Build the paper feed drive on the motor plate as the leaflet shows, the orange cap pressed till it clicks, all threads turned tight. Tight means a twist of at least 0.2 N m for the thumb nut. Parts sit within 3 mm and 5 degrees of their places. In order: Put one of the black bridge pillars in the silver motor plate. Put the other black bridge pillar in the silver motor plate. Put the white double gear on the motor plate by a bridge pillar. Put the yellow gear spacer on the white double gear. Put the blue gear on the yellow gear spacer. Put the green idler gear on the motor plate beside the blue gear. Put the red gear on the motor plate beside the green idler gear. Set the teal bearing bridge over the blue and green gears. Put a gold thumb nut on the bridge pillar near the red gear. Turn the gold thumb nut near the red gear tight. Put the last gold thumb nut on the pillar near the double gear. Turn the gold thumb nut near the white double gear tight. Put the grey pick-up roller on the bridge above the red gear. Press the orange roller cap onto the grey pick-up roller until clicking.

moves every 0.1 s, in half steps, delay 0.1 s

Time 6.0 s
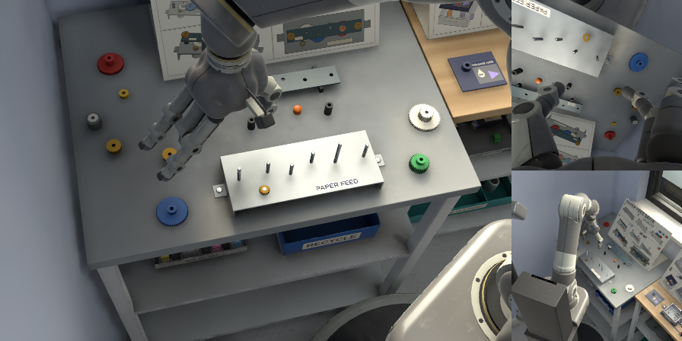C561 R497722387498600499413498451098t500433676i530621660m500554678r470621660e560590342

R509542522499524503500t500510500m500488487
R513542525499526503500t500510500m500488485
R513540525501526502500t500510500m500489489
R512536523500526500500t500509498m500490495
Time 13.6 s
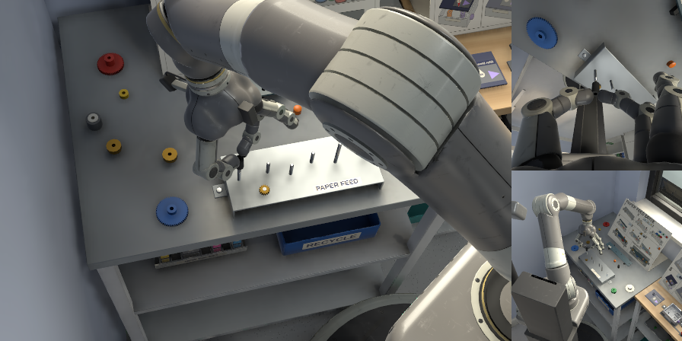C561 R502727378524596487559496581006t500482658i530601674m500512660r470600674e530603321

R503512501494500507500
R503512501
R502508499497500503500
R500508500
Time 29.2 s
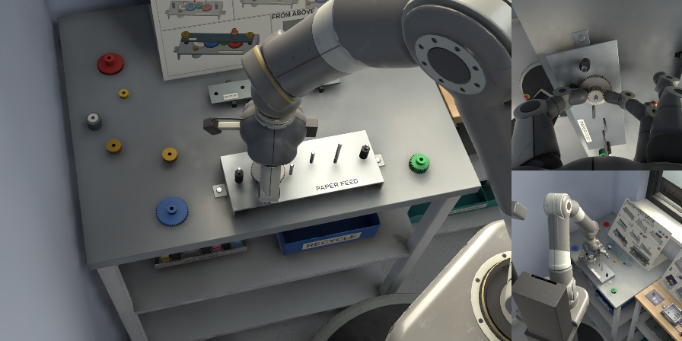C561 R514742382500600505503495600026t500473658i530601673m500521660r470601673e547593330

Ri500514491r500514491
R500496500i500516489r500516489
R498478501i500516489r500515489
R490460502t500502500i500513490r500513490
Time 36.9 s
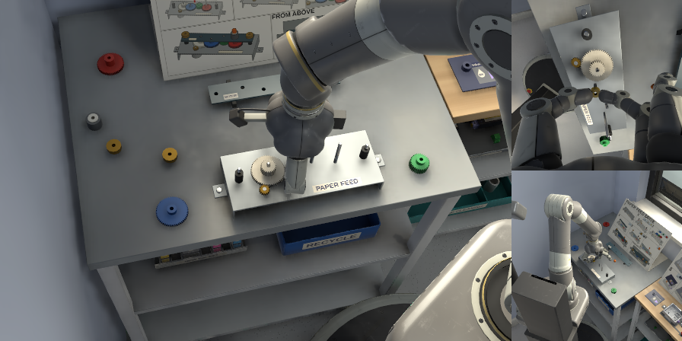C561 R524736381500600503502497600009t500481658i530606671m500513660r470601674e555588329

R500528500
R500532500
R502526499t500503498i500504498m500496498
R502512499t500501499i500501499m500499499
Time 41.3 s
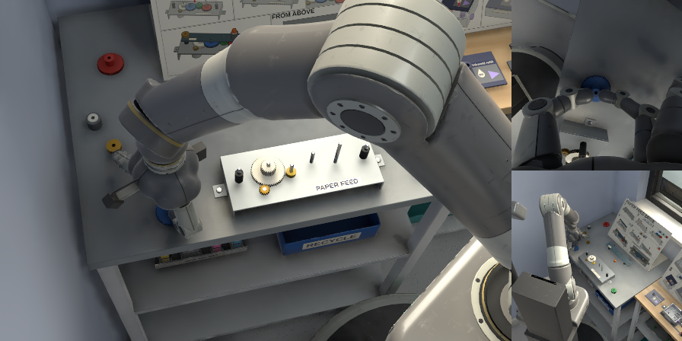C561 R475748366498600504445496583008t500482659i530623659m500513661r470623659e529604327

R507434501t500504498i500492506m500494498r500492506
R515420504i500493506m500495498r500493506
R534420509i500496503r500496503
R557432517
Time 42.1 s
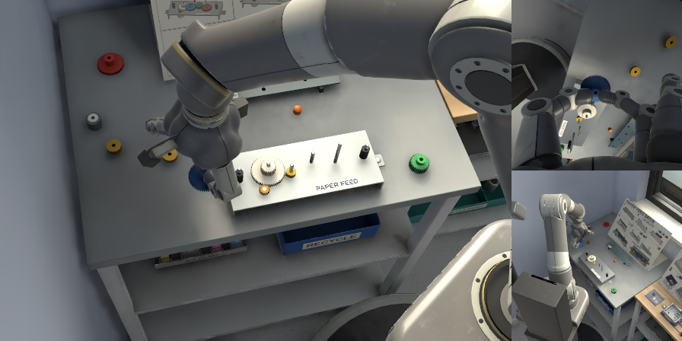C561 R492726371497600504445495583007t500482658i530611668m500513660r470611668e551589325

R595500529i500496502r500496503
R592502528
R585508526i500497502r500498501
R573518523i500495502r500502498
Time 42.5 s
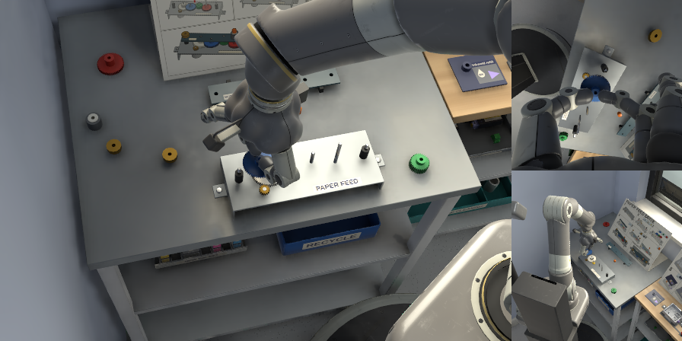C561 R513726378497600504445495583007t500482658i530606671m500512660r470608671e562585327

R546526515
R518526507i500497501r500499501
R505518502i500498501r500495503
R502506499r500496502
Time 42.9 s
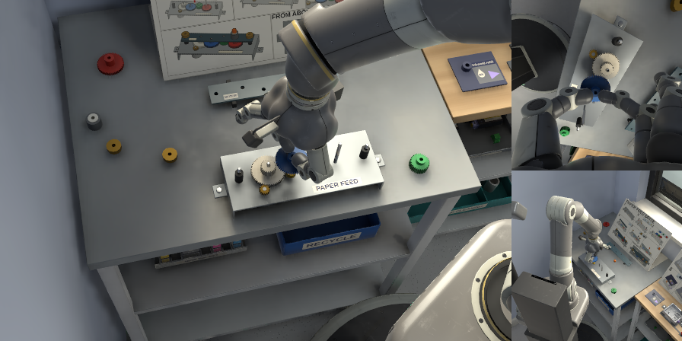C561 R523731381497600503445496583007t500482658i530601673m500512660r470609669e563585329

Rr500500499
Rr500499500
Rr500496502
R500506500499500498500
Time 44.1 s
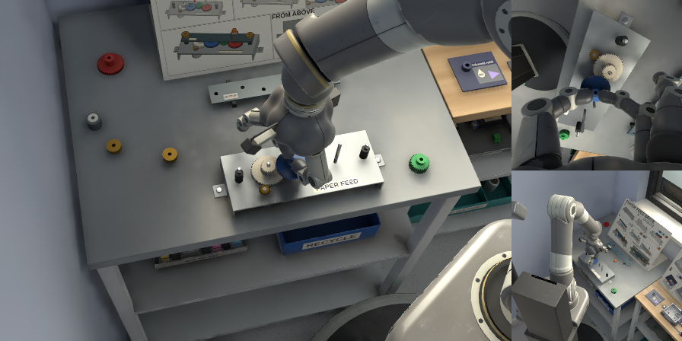C561 R524735381499600503445497583007t500482658i530600674m500512660r470601673e560587331

R500522500
R500516500t500503498m500496498
Rt500501499m500499499
Rt500499500m500501500
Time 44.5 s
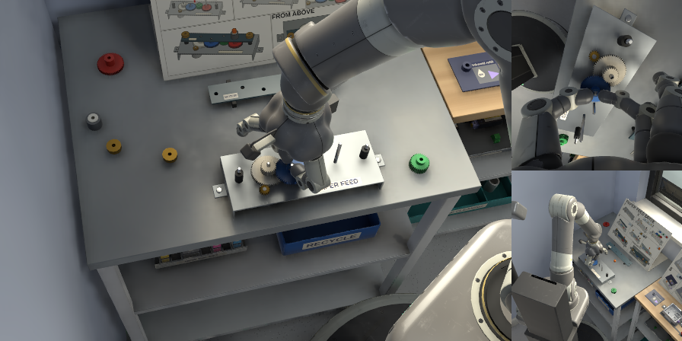C561 R524739381499600503445497583007t500482658i530600674m500513660r470601674e557588333

Rt500497500m500502500
Rt500496500m500504500
Rt500494500i500509495m500508500r500509495
Rt500496500i500515491r500516490
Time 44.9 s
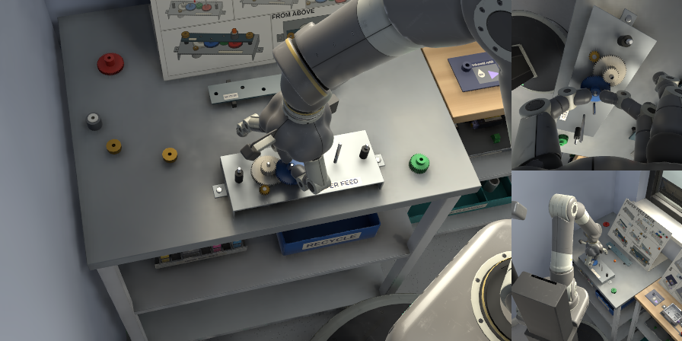C561 R524739381499600503445497583013t500479658i530600673m500515660r470601673e557588334

Rt500498500i500516490r500516489
Ri500514490r500514489
R500496500i500510492r500510492
R502480499i500507494
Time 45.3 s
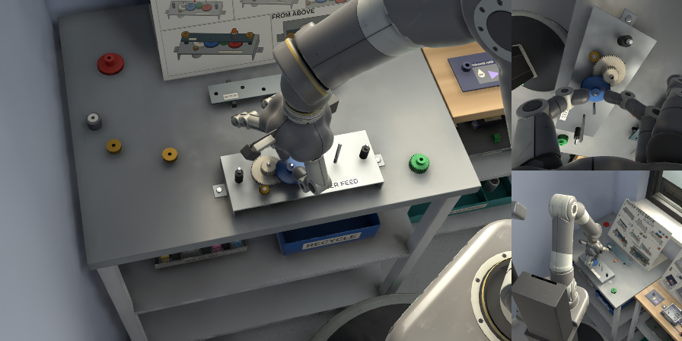C561 R524739381499600503445497583021t500476658i530619662m500521660r470619661e557588334

R504462500
R521444504i500502498r500501499
R543436508t500499500m500501500
R566450511501500502500i500501499
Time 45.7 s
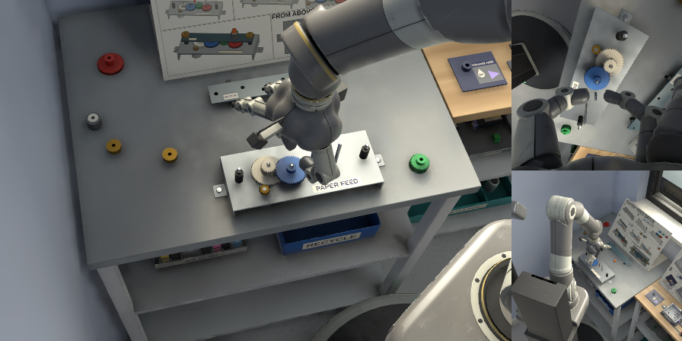C561 R527729382499600503445497583022t500476658i530624658m500521660r470624657e564585330

R585474516m500501500
R594490516
R597498517
R597500517502500499500
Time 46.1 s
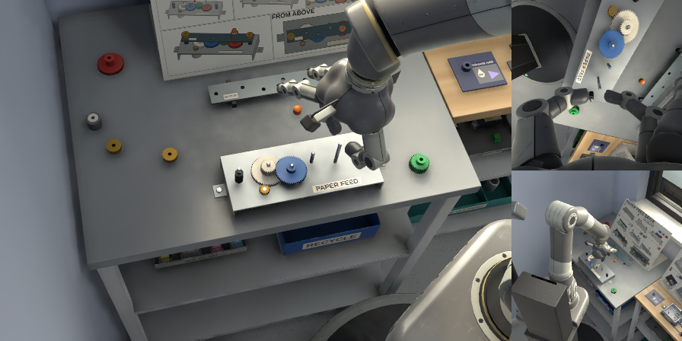C561 R545724385497600503445496583023t500476658i530624657m500522660r470624657e578581325

R596502515
R596502515
R594508516499500498500
R582526515
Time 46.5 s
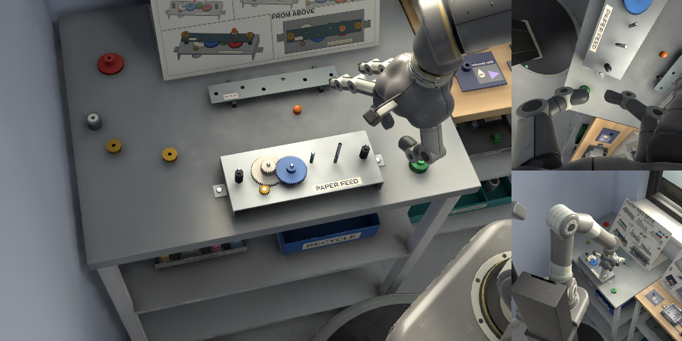C561 R567724388497600504445495583023t500476658i530624657m500522660r470624657e586579324

R566546513
R543562510
R527568506e452522571
R513556501
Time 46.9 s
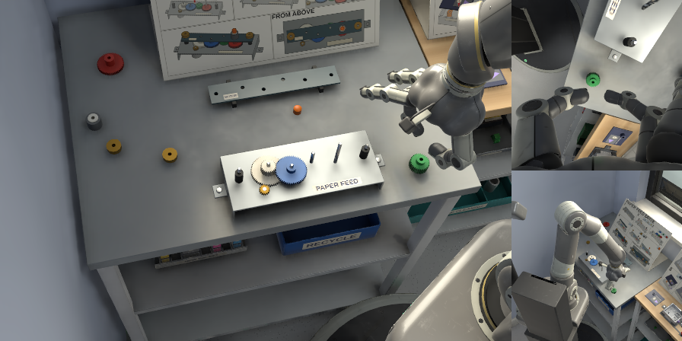C561 R579735390497600503445496583023t500476658i530624657m500522660r470624657e582581333

R504536498
R500516500
hold
R498500501
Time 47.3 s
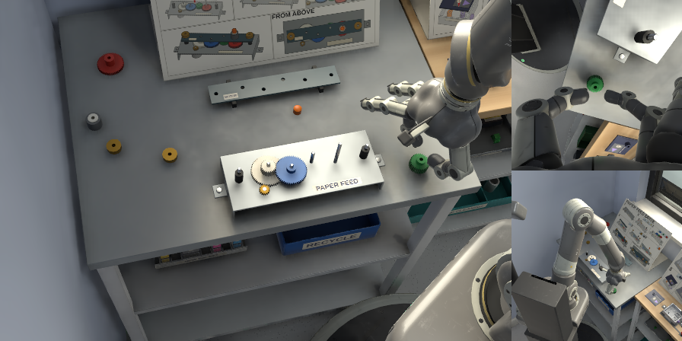C561 R580742390498600504445496583024t500476658i530624657m500522660r470624657e577585343

hold
R500502500
R500510500
R499520498
R499520498
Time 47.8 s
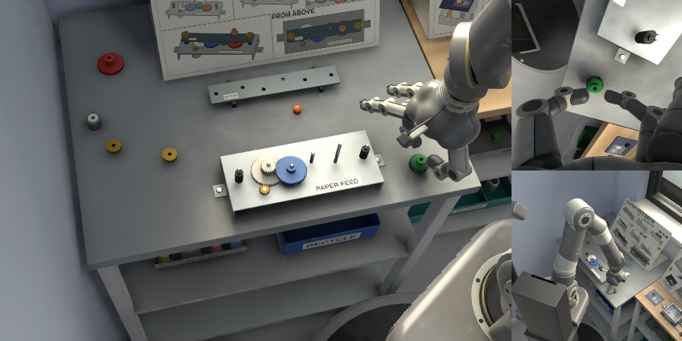C561 R580743390498600504445495583024t500476658i530624657m500522660r470624657e576585344

R500514500t500505500m500495500
R500508500
R498506501t500505500m500494500
Rt500504500m500494500
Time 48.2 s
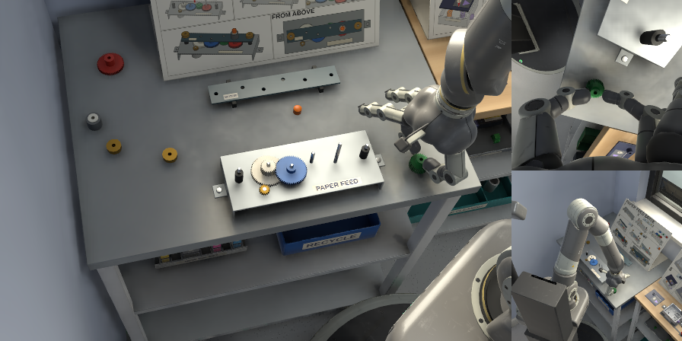C561 R580746390498600504445496583016t500479658i530624657m500518661r470624657e576587347

Rt500503500m500494500
Rt500503500m500494500
Rt500501500m500498500
R500498500t500501499i500499501m500497498r500499501
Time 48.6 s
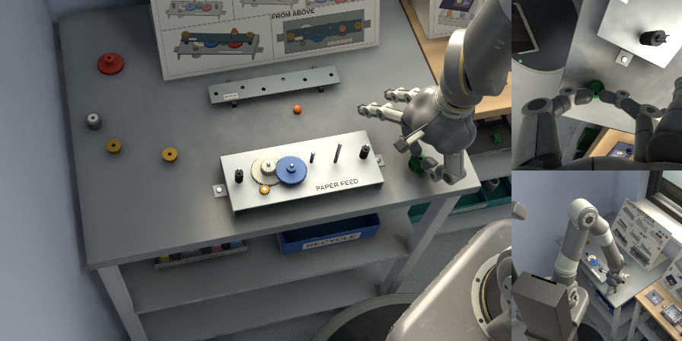C561 R580746390498600504445495583009t500481659i530624657m500513661r470624657e576587348

R502482499t500502497i500495504m500495496r500494505
R500458500i500493506r500493506
R496432500t500504498i500492506m500494498r500492506
R491414499500502500500i500492506r500492506
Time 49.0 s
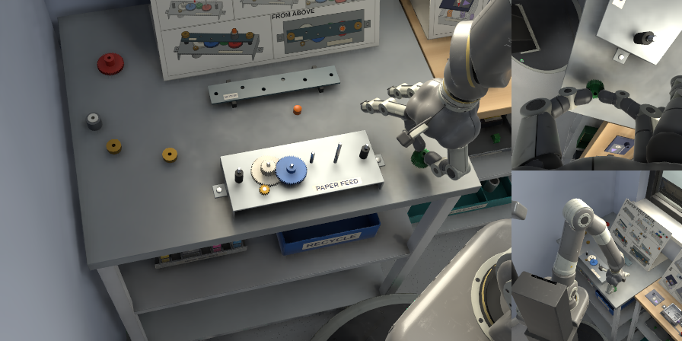C561 R580740390497600504445495583009t500481658i530619661m500512660r470619662e577585343

R475410498500504500500i500492506r500492506
R455418497499508498500i500492505m500494497r500492505
R429446496497512499500i500492505r500492505
R408474494497514499500i500492505r500492505
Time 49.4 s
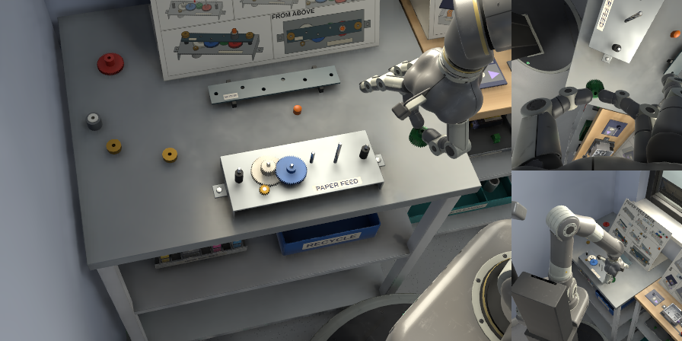C561 R573722390497600505449494586008t500481658i530609668m500513661r470609669e588579324

R398492491499516498500r500493504
R397498492500516500500i500494503r500494503
R398500491499516503500
R399506493499514503500
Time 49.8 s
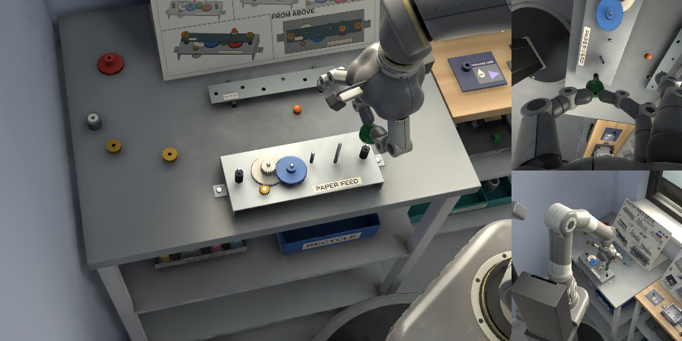C561 R551720388499600504459495591008t500481658i530602673m500513661r470601673e583579323

R412522492501512502500
R430540493501510502500
R460542498499506503500
R487534501
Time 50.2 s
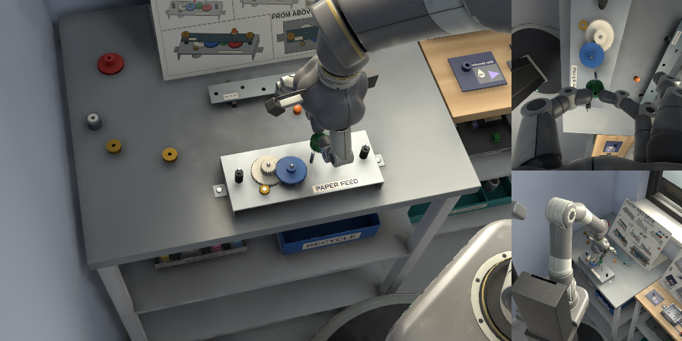C561 R533726387500600504468496594008t500481658i530600673m500513661r470600674e570582327

R500518500501500502500
hold
hold
hold
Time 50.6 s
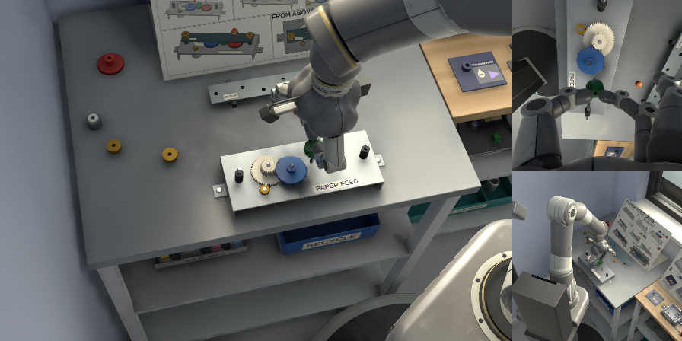C561 R532729387499600504468496595008t500481658i530600673m500513661r470600674e565584330

R500508500503500503500
R497514499505500502500
R499514498504500500500
R500510500
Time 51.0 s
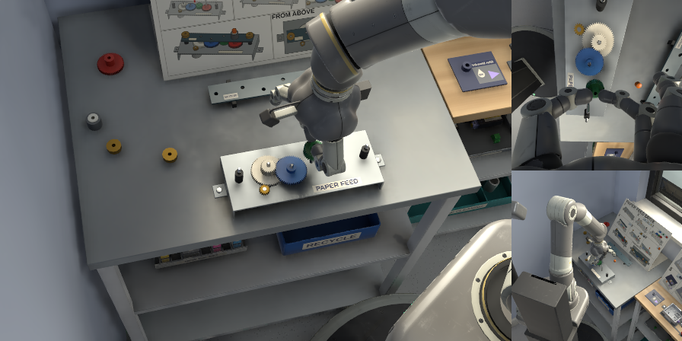C561 R532731387498600507468493594008t500481658i530600673m500513661r470600674e565584330

R501506502
hold
R500500500
hold
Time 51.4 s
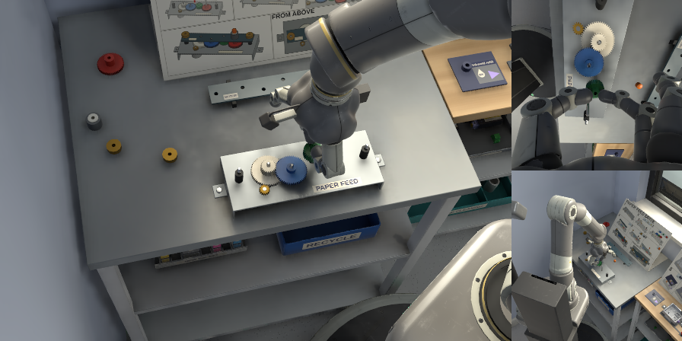C561 R532732387498600507468492594008t500481658i530600673m500513661r470600674e564585330

R500502500
R500514500
R500528500
R500530500
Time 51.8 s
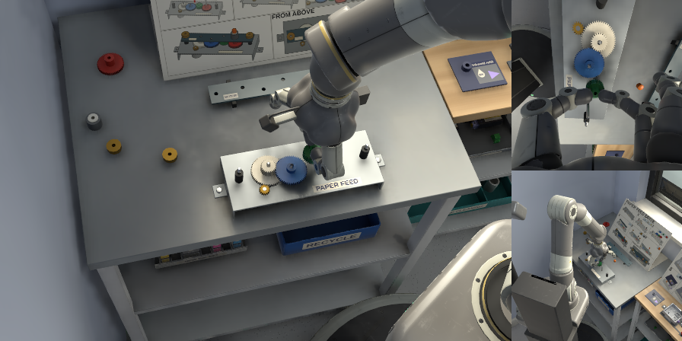C561 R532735387498600507468492594008t500481658i530600673m500513661r470600674e563585331

R500524500t500503499m500495497
R500512500t500501500m500498499
R500502500t500499500m500501500
Rt500498500m500503500
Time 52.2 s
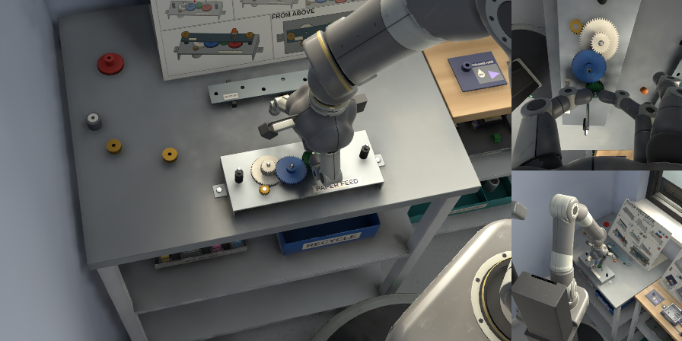C561 R532739387498600507468492594008t500481659i530600673m500513661r470600674e559587334

Rt500496500m500504500
Rt500494500i500509495m500509500r500509495
Rt500497499i500514492m500507499r500515491
Ri500515491r500516490
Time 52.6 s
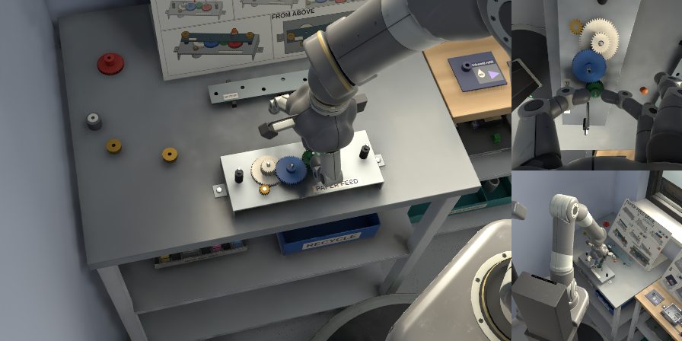C561 R532739387498600507468492594019t500477659i530604671m500519661r470604671e560587334

Ri500512492m500501499r500513491
R500496500i500510492r500510492
R498478501i500508493r500508494
R493456503i500506495
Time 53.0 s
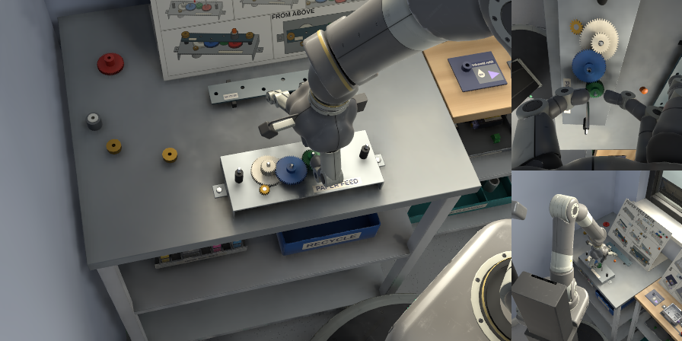C561 R532738387498600507468492594022t500477657i530620661m500521660r470620660e560587334

R471440508500502500500
R444436516498504501500t500497500m500503500
R418456522498506501500
R403480527498506501500
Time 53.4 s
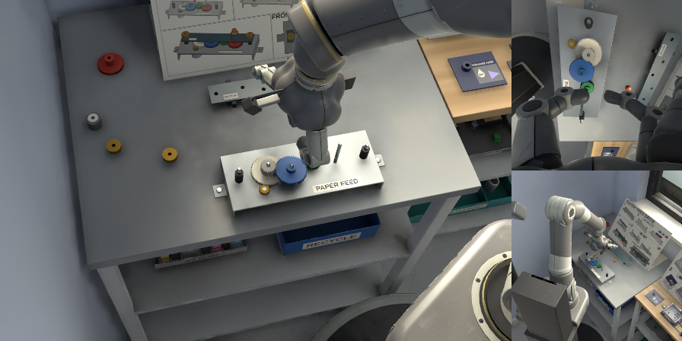C561 R523725390497600507470492595024t500475657i530625657m500522660r470624657e564584329

R396496527498506501500e432530514
R395500530499506503500r500500499e430536515
R395500530499506503500
R395500530499506503500r500501499
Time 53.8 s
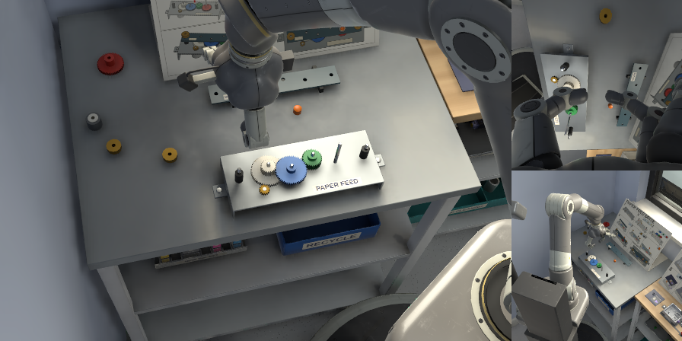C561 R501724396497600506475494597027t500474657i530625657m500524660r470623659e551590331

R396500527499506503500r500503497
R396500527500506504500r500503497
R394500528500506504500r500505496
R395500530498506505500r500503497
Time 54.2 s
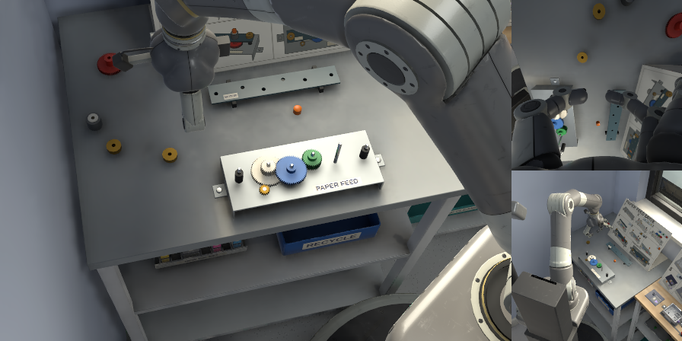C561 R478724402496600505480494598028t500473657i530625657m500524660r470620661e537600336

R399500533498506505500
R402500540500508504500r500504496
R411500556500510504500r500503497
R424502572501512506500
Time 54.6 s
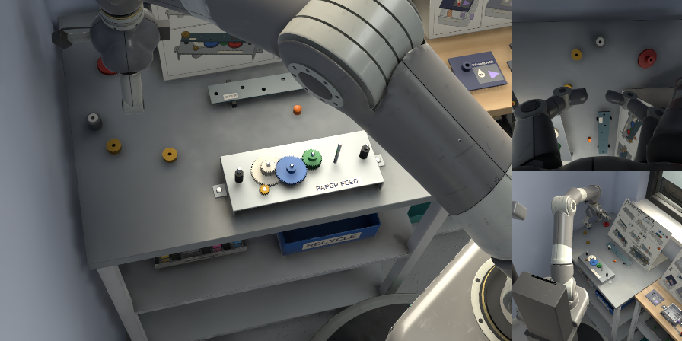C561 R455724410495600504485496599028t500473657i530624657m500524660r470620661e525614342

R447502588501514506500
R463502596501514506500r500503497
R475516594501514508500
R483532586501514508500r500503497
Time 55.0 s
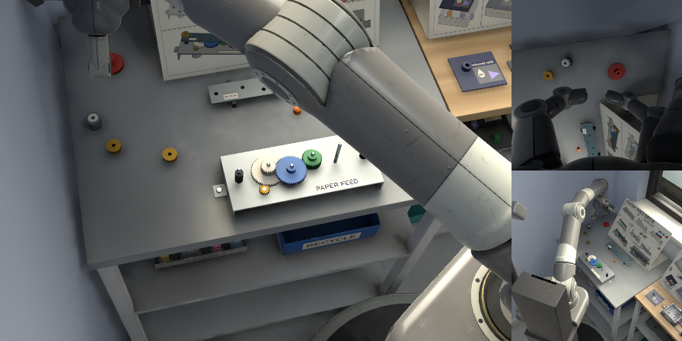C561 R444724429493600504496496600028t500473657i530624657m500524660r470619662e518634356

R487550566501510506500r500503497
R492568547502506504500r500503497
R497568528501504502500
R498552512
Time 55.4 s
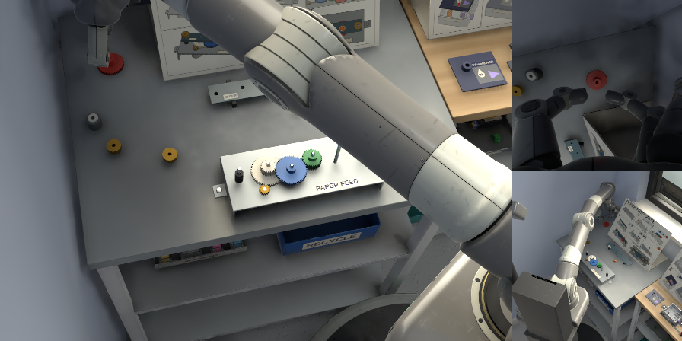C561 R441737441491599504503496600028t500473657i530624657m500524660r470616664e518655368

R500530504
Rr500506495
hold
R501498502501500502500
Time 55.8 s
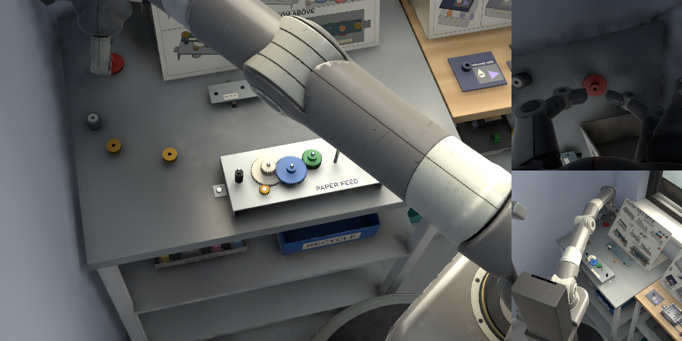C561 R441742442490599505503496600028t500473657i530624657m500524660r470617664e518660370

Rr500505496
Rr500505496
Rr500505496
R500510500r500504496
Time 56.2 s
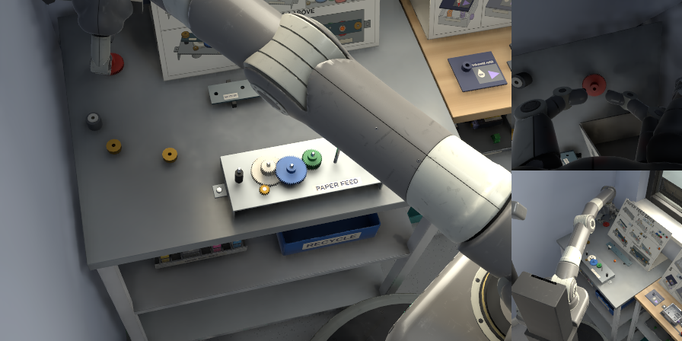C561 R441742442489599505503496600028t500473657i530624657m500524660r470622660e518659370

R500524500
R501532502r500503497
R501528502t500501500m500499500r500503497
R500520500t500505500m500495500
